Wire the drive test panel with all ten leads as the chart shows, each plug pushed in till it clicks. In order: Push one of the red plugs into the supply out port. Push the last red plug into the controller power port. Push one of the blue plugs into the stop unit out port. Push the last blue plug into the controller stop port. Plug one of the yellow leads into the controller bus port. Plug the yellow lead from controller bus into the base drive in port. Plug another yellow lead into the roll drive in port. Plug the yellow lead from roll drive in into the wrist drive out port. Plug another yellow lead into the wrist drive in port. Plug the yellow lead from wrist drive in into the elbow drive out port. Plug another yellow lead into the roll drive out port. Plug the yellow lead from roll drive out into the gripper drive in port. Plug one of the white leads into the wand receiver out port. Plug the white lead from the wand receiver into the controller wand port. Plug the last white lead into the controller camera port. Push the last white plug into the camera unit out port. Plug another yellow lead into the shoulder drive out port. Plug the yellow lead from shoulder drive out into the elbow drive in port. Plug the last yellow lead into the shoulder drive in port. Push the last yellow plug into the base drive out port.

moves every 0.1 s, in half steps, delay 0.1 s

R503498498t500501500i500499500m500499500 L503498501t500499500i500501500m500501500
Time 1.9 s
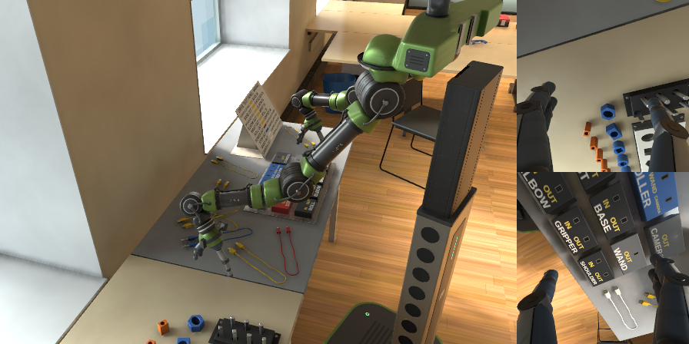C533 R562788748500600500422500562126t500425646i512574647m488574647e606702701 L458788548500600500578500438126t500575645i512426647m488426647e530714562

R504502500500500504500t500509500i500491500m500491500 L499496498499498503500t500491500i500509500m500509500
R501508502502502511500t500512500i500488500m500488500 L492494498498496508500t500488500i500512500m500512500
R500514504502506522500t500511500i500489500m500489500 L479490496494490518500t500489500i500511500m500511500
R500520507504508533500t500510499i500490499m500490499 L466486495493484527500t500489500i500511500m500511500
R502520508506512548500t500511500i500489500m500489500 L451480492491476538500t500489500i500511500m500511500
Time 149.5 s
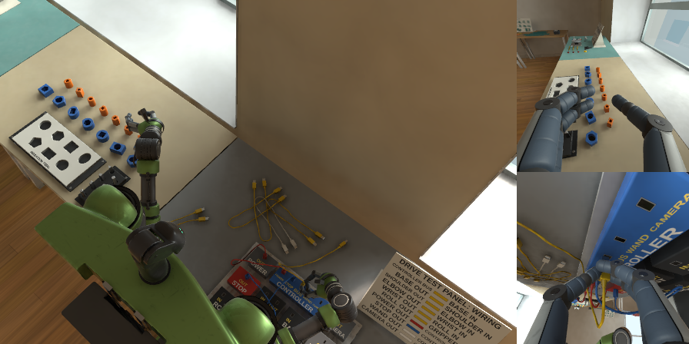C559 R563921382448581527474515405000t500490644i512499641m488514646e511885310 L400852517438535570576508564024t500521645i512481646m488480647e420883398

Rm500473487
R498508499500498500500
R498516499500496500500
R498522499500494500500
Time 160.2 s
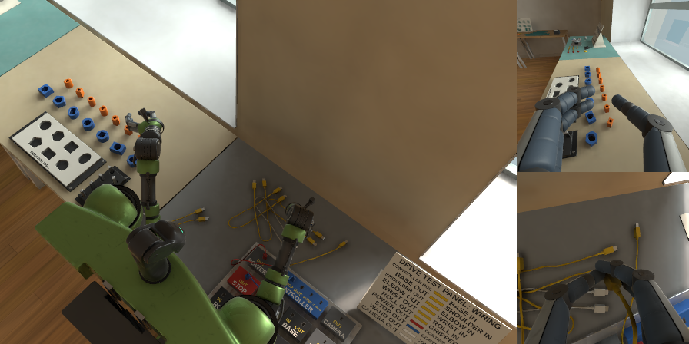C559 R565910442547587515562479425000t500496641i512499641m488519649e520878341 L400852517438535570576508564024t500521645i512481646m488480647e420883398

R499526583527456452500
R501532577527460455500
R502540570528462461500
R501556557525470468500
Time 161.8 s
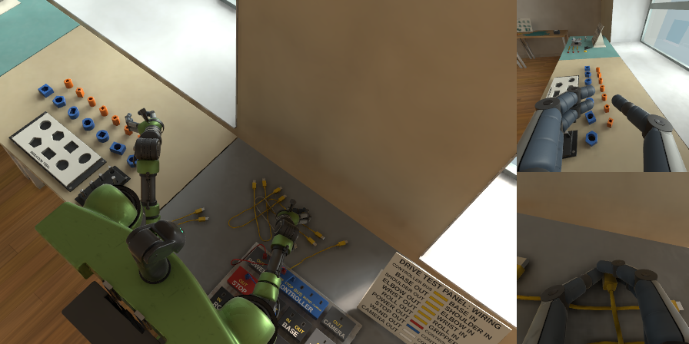C559 R566934464564556553576467444004t500491641i512502641m488523648e518877343 L400852517438535570576508564024t500521645i512481646m488480647e420883398

Rt500490504i500514505m500498499
Ri500509502m500497499
Rt500497501i500505501
R500492497i500503501m500498500
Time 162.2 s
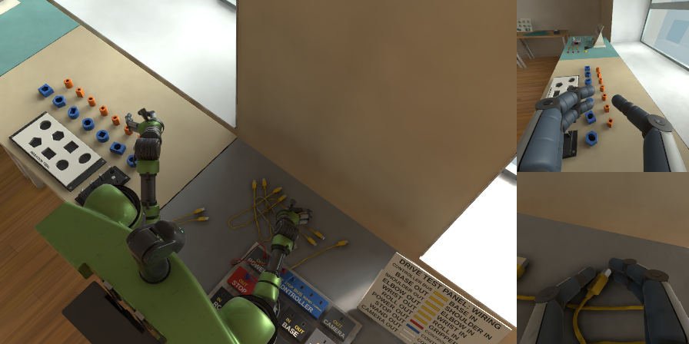C559 R566934464564556553576467444022t500481645i512518646m488522647e518877343 L400852517438535570576508564024t500521645i512481646m488480647e420883398

R500482497t500499500
R498466496
R496452495
R496442495
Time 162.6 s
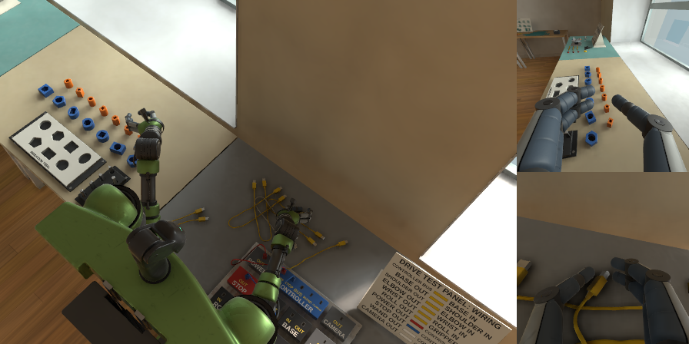C559 R565931464564556553576467444023t500480645i512520647m488521647e518878343 L400852517438535570576508564024t500521645i512481646m488480647e420883398

R496438495t500499500
R498446496
R498460496
R500476497
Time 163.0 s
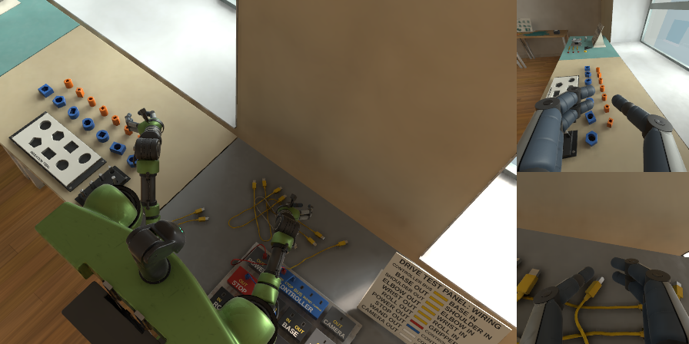C559 R565922463564556554576467444024t500479645i512520647m488520647e517878341 L400852517438535570576508564024t500521645i512481646m488480647e420883398

hold
hold
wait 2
R498492496500502500500
R498486496500506500500
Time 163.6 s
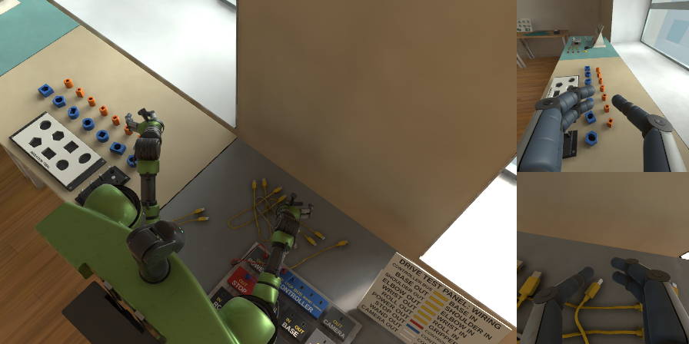C559 R565920463564556553576467444024t500479645i512520647m488520647e517879341 L400852517438535570576508564024t500521645i512481646m488480647e420883398

R494480495500514500500
R491478495500522500500
R487480497500534500500
R482486496500544500500
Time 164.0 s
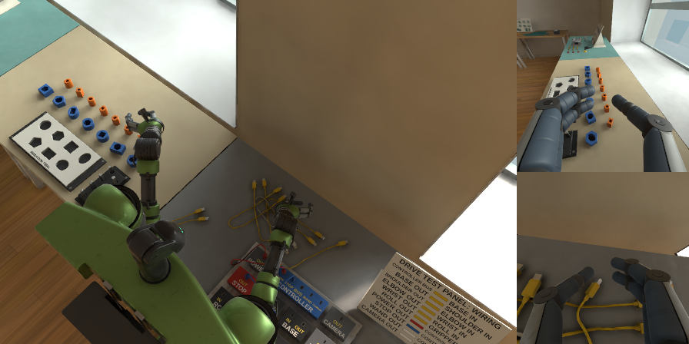C559 R564918463567556550573467440024t500479645i512520647m488520647e516879341 L400852517438535570576508564024t500521645i512481646m488480647e420883398

R480494497500550500500
R480502497500550500500
R482512496500542500500
R485520496500534500500
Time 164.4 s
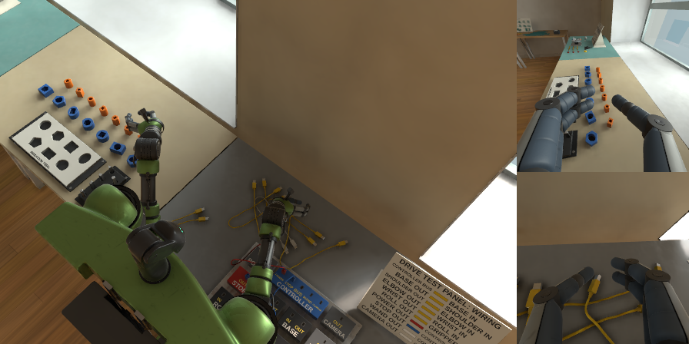C559 R562917462576556532556467424024t500479645i512520647m488520647e513877346 L400852517438535570576508564024t500521645i512481646m488480647e420883398

R491524495500522500500
R494522498
R498516496
hold
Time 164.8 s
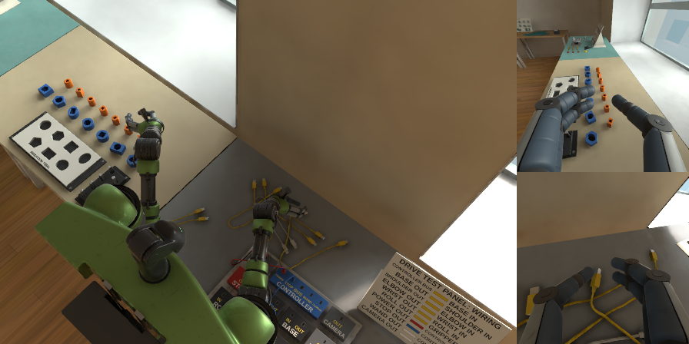C559 R560921462580556520544467417024t500479645i512520647m488520647e512875350 L400852517438535570576508564024t500521645i512481646m488480647e420883398

hold
hold
hold
R501508498
R504520498502500501500
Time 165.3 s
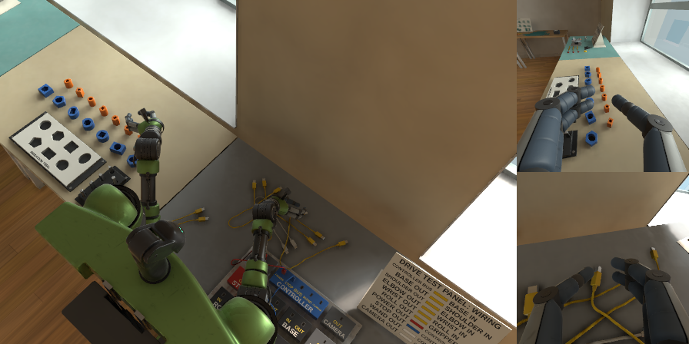C559 R560922462580556519543466416024t500479645i512520647m488520647e512875351 L400852517438535570576508564024t500521645i512481646m488480647e420883398

R506538499502498501500
R506550499500498503500
R504556498500496503500
R503552500t500503500i500498500m500497500
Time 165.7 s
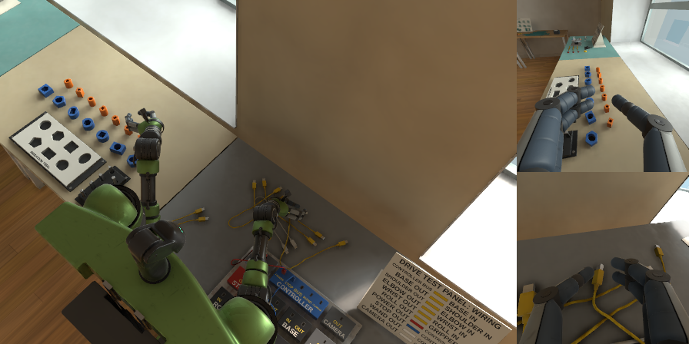C559 R560927462580556520544467417024t500479645i512520647m488520647e512874351 L400852517438535570576508564024t500521645i512481646m488480647e420883398

R502540497t500503499i500497499m500496499
R500528497t500502500i500497500m500496500
R500516497t500502500m500498500
R500508497t500506498i500495498m500495498
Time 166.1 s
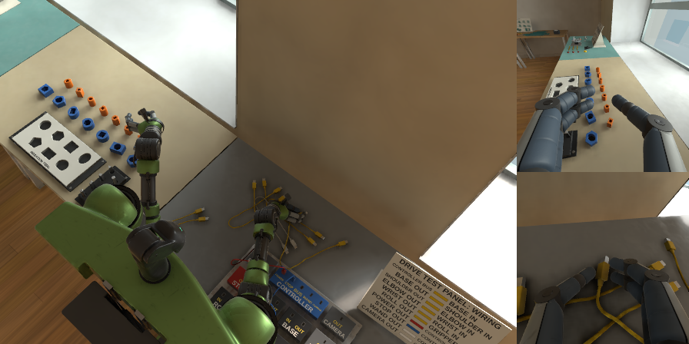C559 R561934462579557521545467417019t500481645i512518646m488517646e513873353 L400852517438535570576508564024t500521645i512481646m488480647e420883398

Rt500500501i500499500m500499500
R501504496t500504499i500496499m500495499
Rt500507497i500494498m500493498
Rt500509496i500492497m500491497
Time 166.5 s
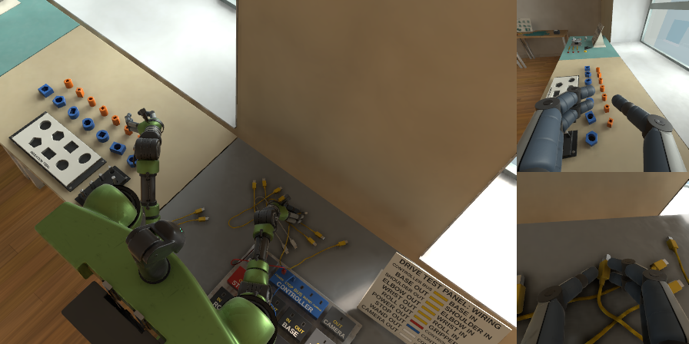C559 R561935462579557521545468417012t500485644i512515646m488515646e513873353 L400852517438535570576508564024t500521645i512481646m488480647e420883398

Rt500509497i500492498m500491497
Rt500508497i500494498m500490496
Rt500507498m500489496
Rt500507497i500494498m500488496
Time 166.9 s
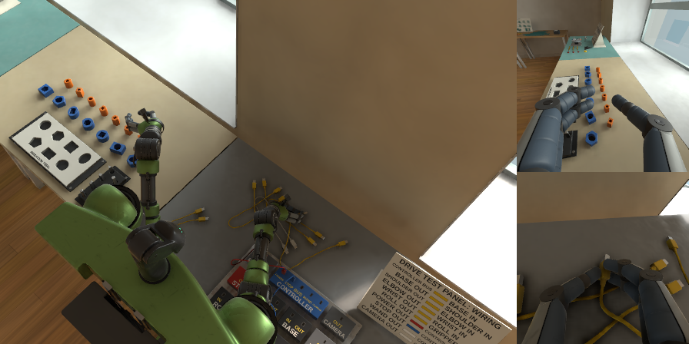C559 R561935462579557521545467417004t500489643i512509644m488512645e513873353 L400852517438535570576508564024t500521645i512481646m488480647e420883398

hold
Rt500508497
hold
hold
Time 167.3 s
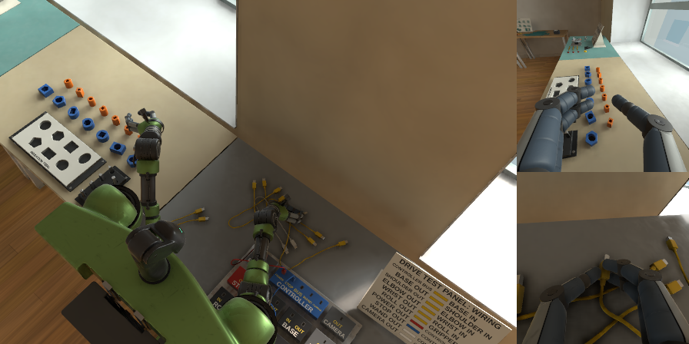C559 R561935462579557521545467417003t500489643i512508644m488512646e513873353 L400852517438535570576508564024t500521645i512481646m488480647e420883398

R501500498t500504499i500498500m500494498
R501496498t500500499i500501500m500499500
Rt500498500i500502500m500501500
Rm500501500
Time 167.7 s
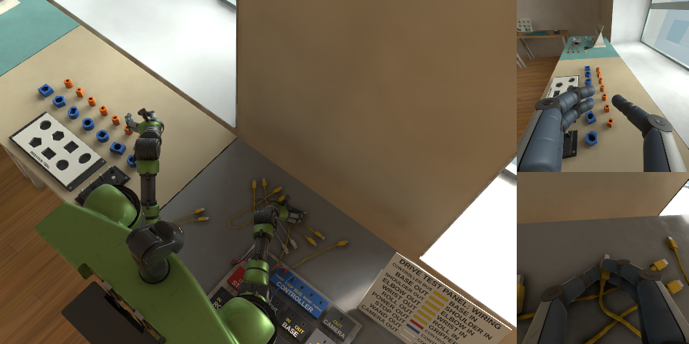C559 R561935462579557521545467417004t500489643i512508644m488512646e513873353 L400852517438535570576508564024t500521645i512481646m488480647e420883398

hold
R500494497
hold
Rt500500502i500501502m500496500
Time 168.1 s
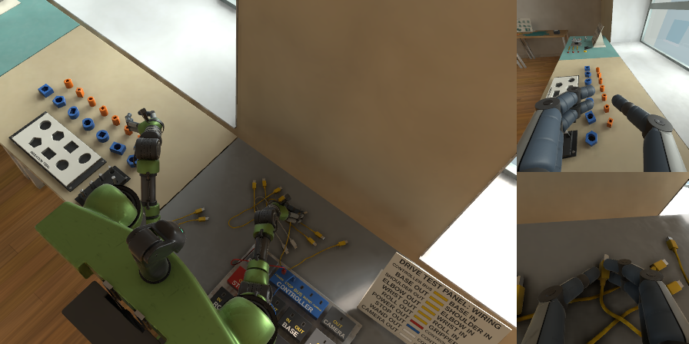C559 R561935462579557521545467417007t500487643i512510644m488514646e513873353 L400852517438535570576508564024t500521645i512481646m488480647e420883398

R500498497
Rt500498502i500500502m500501500
Rt500496501i500498501
Ri500497501
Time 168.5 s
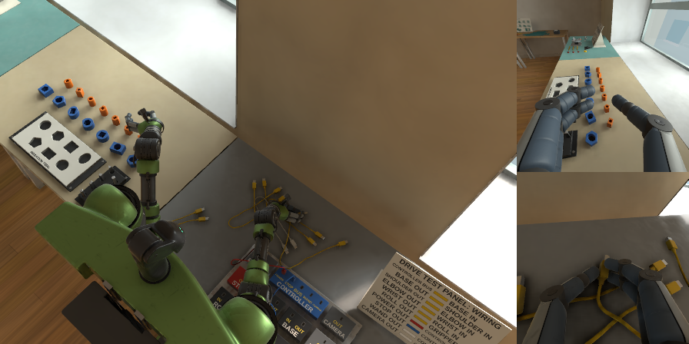C559 R561935462579557521545467417008t500486645i512511646m488512647e513873353 L400852517438535570576508564024t500521645i512481646m488480647e420883398

Ri500496500
Ri500495500
Rt500504499i500498499m500498500
Rt500510497i500495498m500493498
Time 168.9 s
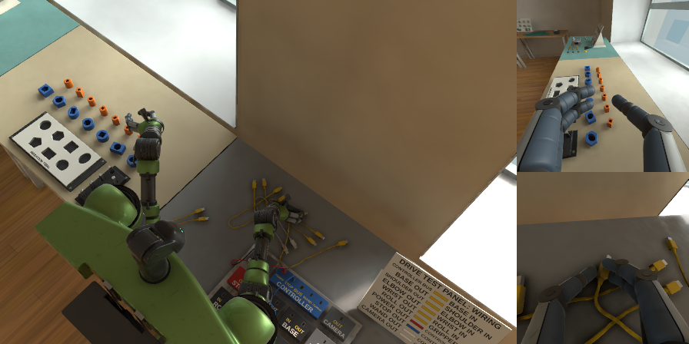C559 R561935462579557521545467417010t500483646i512507647m488514646e513873353 L400852517438535570576508564024t500521645i512481646m488480647e420883398

Rt500515494i500492495m500489496
Ri500493496
Rt500507497i500495498m500492497
Ri500497500m500491497
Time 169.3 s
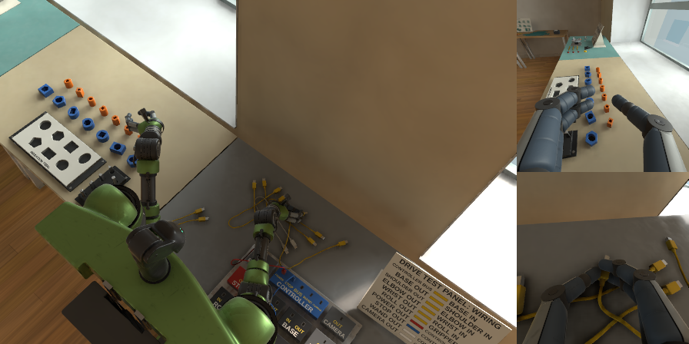C559 R561935462579557521545467417001t500490644i512502644m488512646e513873353 L400852517438535570576508564024t500521645i512481646m488480647e420883398

Ri500499500m500490496
Ri500499499
hold
hold
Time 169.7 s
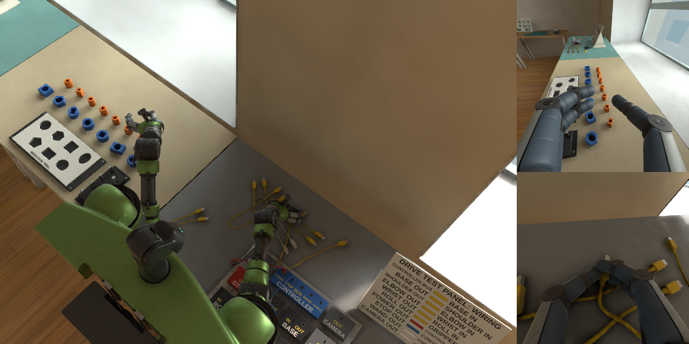C559 R561935462579557521545467417000t500490643i512500644m488512646e513873353 L400852517438535570576508564024t500521645i512481646m488480647e420883398

R505492496i500498500
R514486495t500507498m500489496
R530478491t500507497i500497499
R547474488t500508497
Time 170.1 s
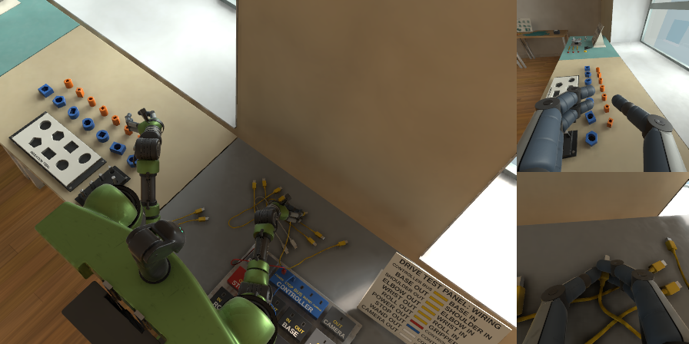C559 R561934462579557521545467417000t500490644i512500644m488512646e513873353 L400852517438535570576508564024t500521645i512481646m488480647e420883398

R569472486
R589472480
R603476479
R612480476m500488495
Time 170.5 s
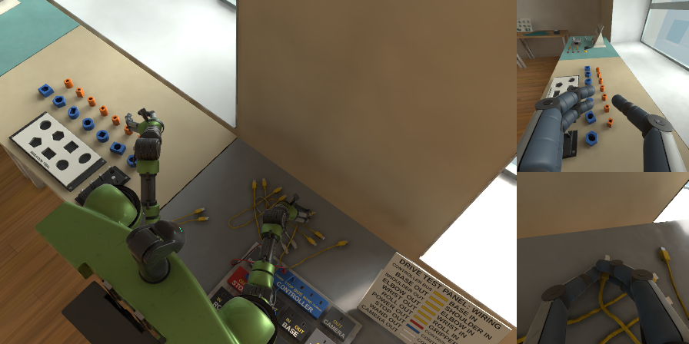C559 R570930460579557521546467417000t500490644i512499643m488512646e516874351 L400852517438535570576508564024t500521645i512481646m488480647e420883398

R617480477
R615476476
R601462477
R583442481501500498500
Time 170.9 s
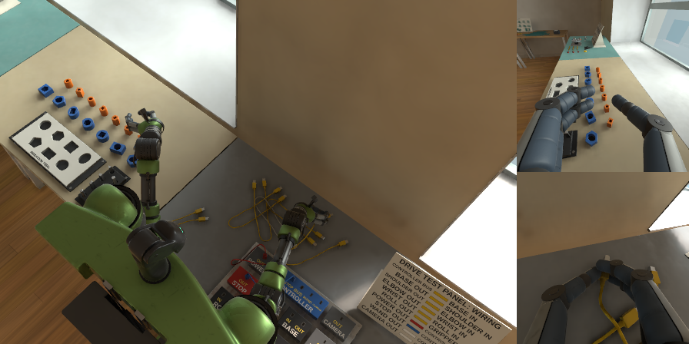C559 R588927457579557521546467417000t500490644i512499643m488512646e522873351 L400852517438535570576508564024t500521645i512481646m488480647e420883398

R554414486502496497500
R527390488503490492500
R503372487504484488500
R485360486505478484500
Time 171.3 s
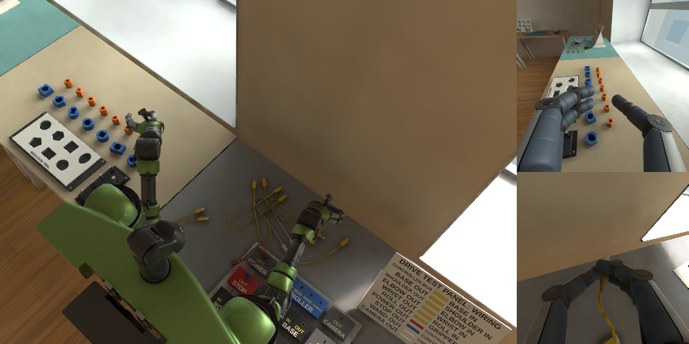C559 R599916455580556523547468418000t500490644i512499643m488512646e526873349 L400852517438535570576508564024t500521645i512481646m488480647e420883398

R477356484508474481500t500510496i500495498m500485494
R472352483509472479500t500513495i500493497m500483493
R471354485510470477500t500515493i500492496m500481492
R469354484510470477500t500518491i500491495m500479490
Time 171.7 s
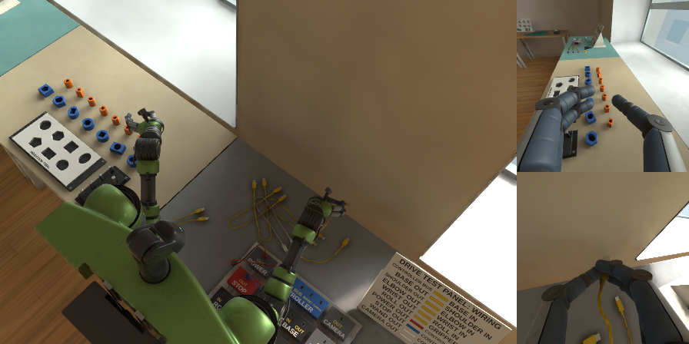C559 R596894453580548535554466423000t500490644i512498643m488512646e524876343 L400852517438535570576508564024t500521645i512481646m488480647e420883398

R471354485512468479500t500520489i500489493m500477488
R469354484513468480500i500489493m500476488
R468354483513468480500t500521489i500488493m500475487
R467354484515470481500t500520489i500489494
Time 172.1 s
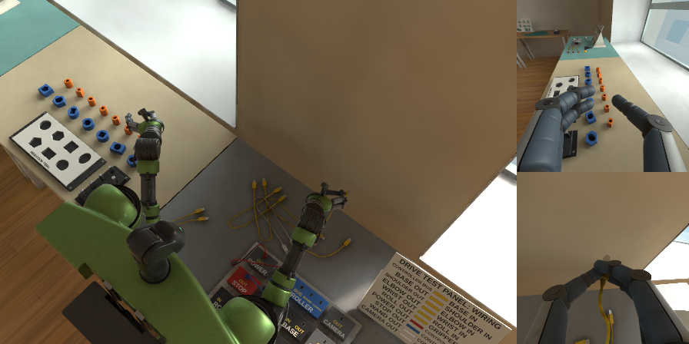C559 R591871452578536551562463431000t500491643i512497642m488512646e523878340 L400852517438535570576508564024t500521645i512481646m488480647e420883398

R465354483514472483500
R464354482514474485500
R461354482514474485500
R461356482514474485500
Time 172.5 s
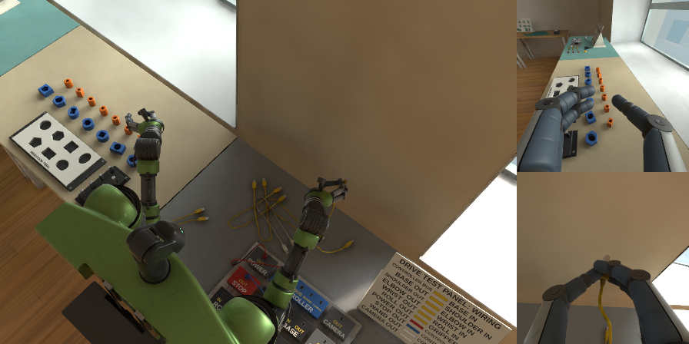C559 R586848450571524566569462439000t500491643i512496642m488512646e524877340 L400852517438535570576508564024t500521645i512481646m488480647e420883398

R461356482515474487500
R461356482515474487500t500518491i500491495m500476488
R459356481515474487500t500515493i500493496m500478489
R459356481515474487500t500509496i500497498m500483492
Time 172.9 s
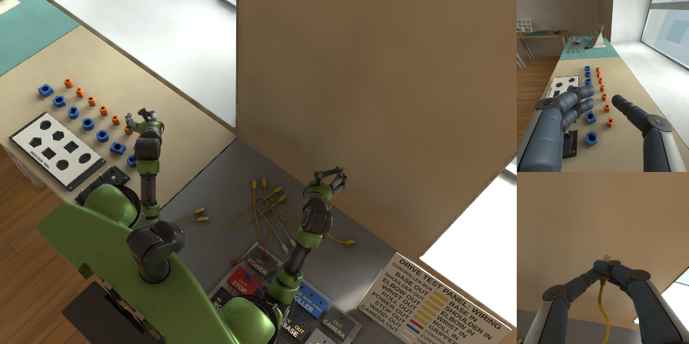C559 R579825448563514577575461446000t500491643i512496642m488512646e528874345 L400852517438535570576508564024t500521645i512481646m488480647e420883398

R459356481516474489500t500506498i500501500m500486494
R461356482517474491500i500499500
R461356482517474491500i500499500
R461358482517474491500
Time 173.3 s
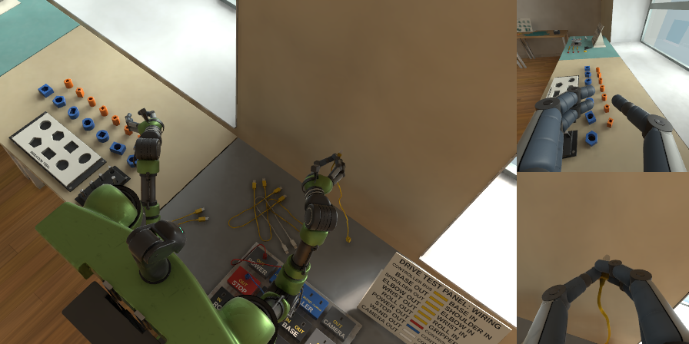C559 R573803446552503585579461453000t500490644i512498643m488512646e535868353 L400852517438535570576508564024t500521645i512481646m488480647e420883398

R464368482516476492500
R469382484515478494500
R475408486512484494500
R483434489509488495500
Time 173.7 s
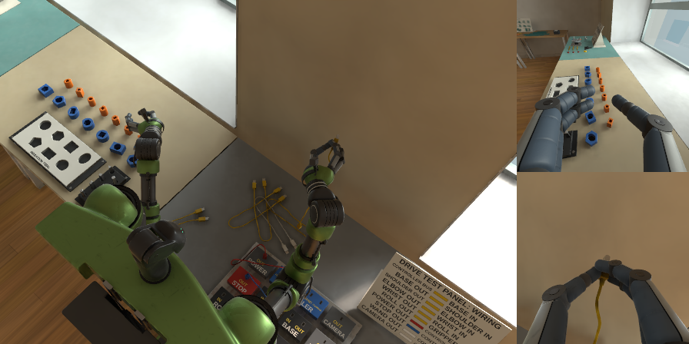C559 R567781444540494591583461461000t500490644i512498643m488512646e543859361 L400852517438535570576508564024t500521645i512481646m488480647e420883398

R491462493
hold
R498492496
hold
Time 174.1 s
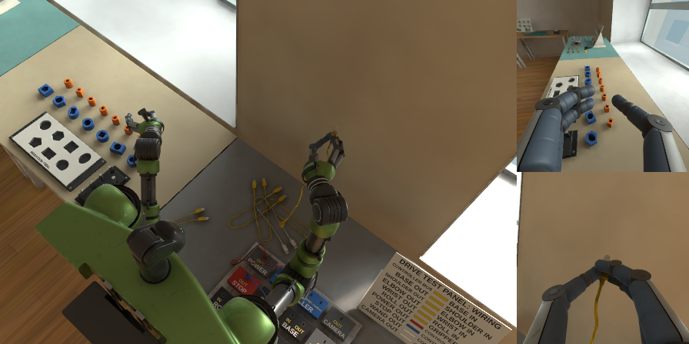C559 R564773443535490593584461464000t500490644i512498643m488512646e546855364 L400852517438535570576508564024t500521645i512481646m488480647e420883398

hold
hold
hold
hold
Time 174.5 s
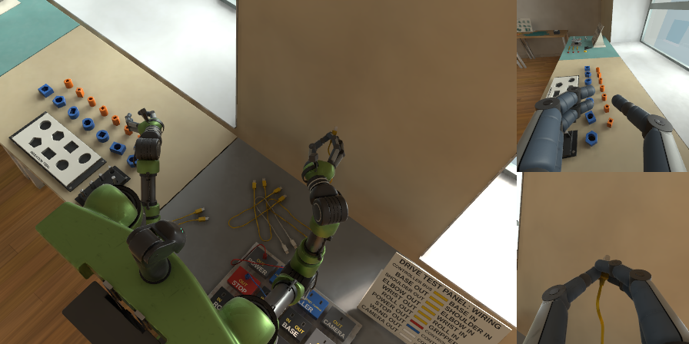C559 R564773443535489593584461464000t500490644i512498643m488512646e546854364 L400852517438535570576508564024t500521645i512481646m488480647e420883398

hold
hold
R499498494
hold
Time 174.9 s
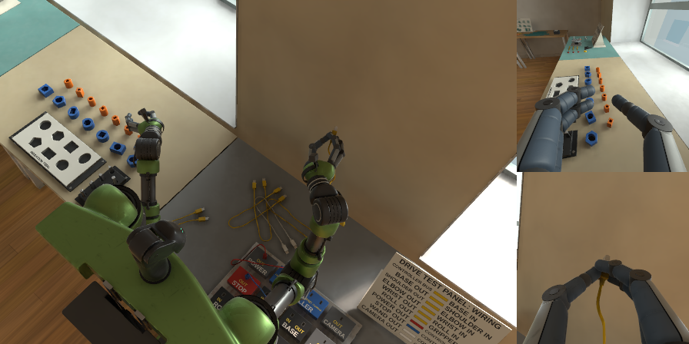C559 R564773443535489593584461463000t500490644i512498643m488512646e546855364 L400852517438535570576508564024t500521645i512481646m488480647e420883398

hold
hold
hold
hold
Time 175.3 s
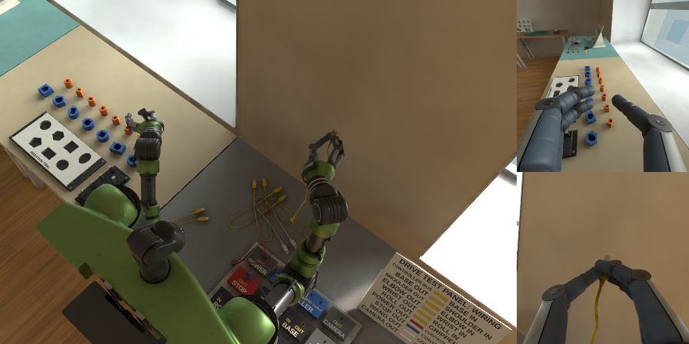C559 R564773443535489593584461463000t500490644i512498643m488512646e546855364 L400852517438535570576508564024t500521645i512481646m488480647e420883398

Ri500498499m500485494
hold
hold
hold
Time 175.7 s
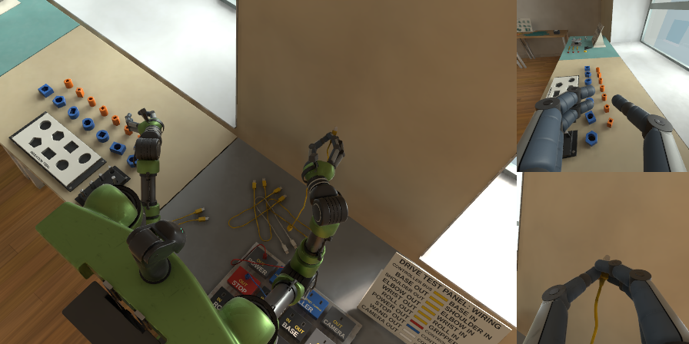C559 R564773443535489593584461463000t500489644i512498643m488511646e546855364 L400852517438535570576508564024t500521645i512481646m488480647e420883398

hold
hold
hold
hold
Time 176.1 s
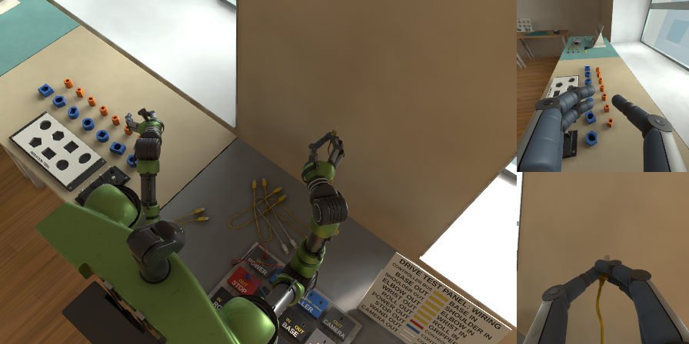C559 R564773443535489593584461463000t500489644i512498643m488511646e546855364 L400852517438535570576508564024t500521645i512481646m488480647e420883398

hold
hold
hold
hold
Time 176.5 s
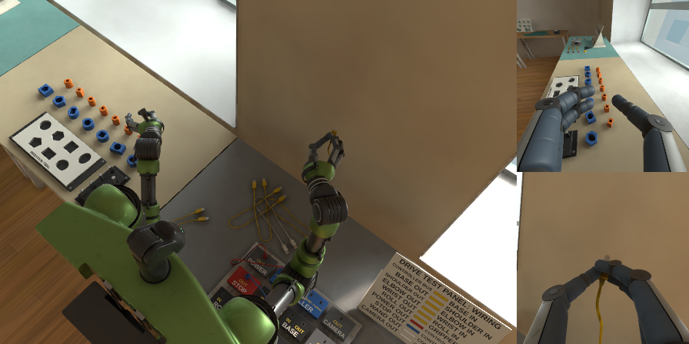C559 R564773443535489593584461463000t500489644i512498643m488511646e546855364 L400852517438535570576508564024t500521645i512481646m488480647e420883398

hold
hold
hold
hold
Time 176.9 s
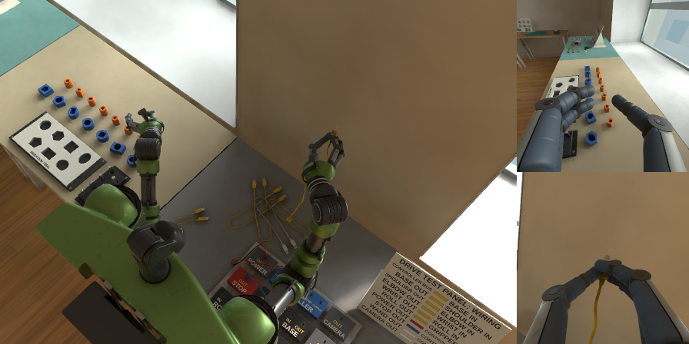C559 R564773443535489593584461463000t500489644i512498643m488511646e546855364 L400852517438535570576508564024t500521645i512481646m488480647e420883398

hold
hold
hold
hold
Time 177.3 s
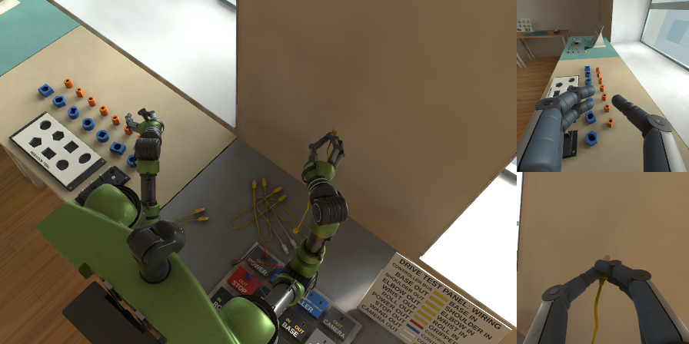C559 R564773443535489593584461463000t500489644i512498643m488511646e546855364 L400852517438535570576508564024t500521645i512481646m488480647e420883398

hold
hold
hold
Rt500507498m500485493
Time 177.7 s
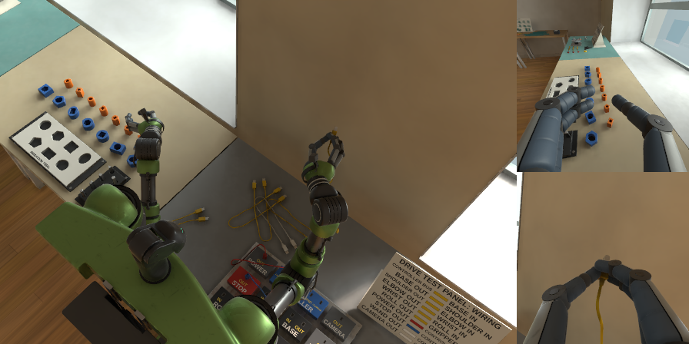C559 R564773443535489593584461463000t500489644i512498643m488511646e546855364 L400852517438535570576508564024t500521645i512481646m488480647e420883398

hold
hold
Rt500509497i500498499
hold
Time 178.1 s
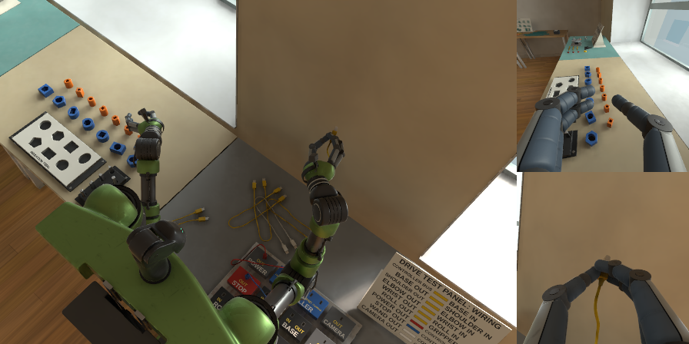C559 R564773443535489593584461463000t500489645i512498643m488511646e546855364 L400852517438535570576508564024t500521645i512481646m488480647e420883398

hold
hold
hold
hold
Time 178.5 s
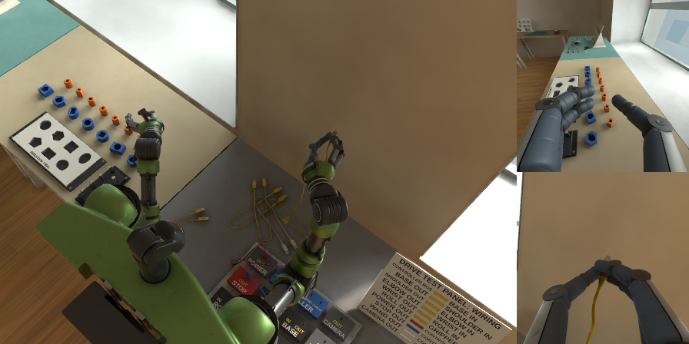C559 R564773443535489593584461463000t500489645i512497643m488511646e546855364 L400852517438535570576508564024t500521645i512481646m488480647e420883398

hold
hold
hold
hold
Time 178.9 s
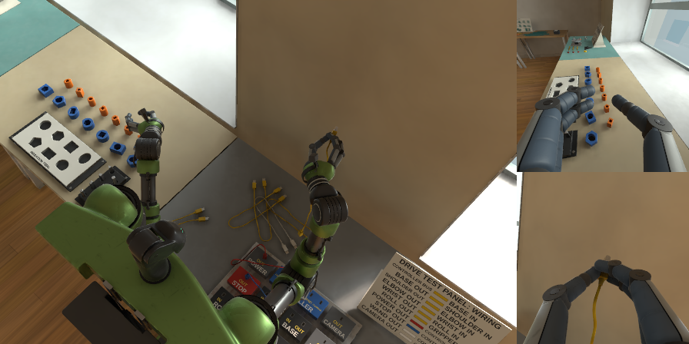C559 R564773443535489593584461463000t500489645i512497643m488511646e546855364 L400852517438535570576508564024t500521645i512481646m488480647e420883398

hold
hold
hold
hold
